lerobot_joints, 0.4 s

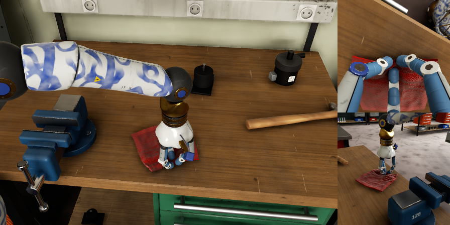R joints 58 46 6 71 -4 63 -148, 395 -462 915, 1 1 -100, -11 99 1, 10, tips 0 -10 147, 12 7 147, -13 7 146. Torso joints 513. Camera -132 -603 1571, 72 21 -67, 27 -96 -1
{"j1.pos": 57.8, "j2.pos": 46.0, "j3.pos": 5.9, "j4.pos": 71.1, "j5.pos": -3.8, "j6.pos": 63.1, "j7.pos": -148.3, "grip.pos": 7, "thumb_x.pos": 0.0, "thumb_y.pos": -10.5, "thumb_z.pos": 147.0, "index_x.pos": 12.1, "index_y.pos": 6.6, "index_z.pos": 146.9, "middle_x.pos": -12.7, "middle_y.pos": 7.3, "middle_z.pos": 146.1, "t1.pos": 512.6}

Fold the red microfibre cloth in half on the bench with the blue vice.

{"j1.pos": 57.7, "j2.pos": 46.3, "j3.pos": 5.8, "j4.pos": 71.0, "j5.pos": -4.0, "j6.pos": 63.1, "j7.pos": -148.1, "grip.pos": 0, "thumb_x.pos": 0.0, "thumb_y.pos": -5.3, "thumb_z.pos": 146.7, "index_x.pos": 2.9, "index_y.pos": 1.8, "index_z.pos": 146.5, "middle_x.pos": -13.3, "middle_y.pos": 7.1, "middle_z.pos": 147.2, "t1.pos": 512.3}
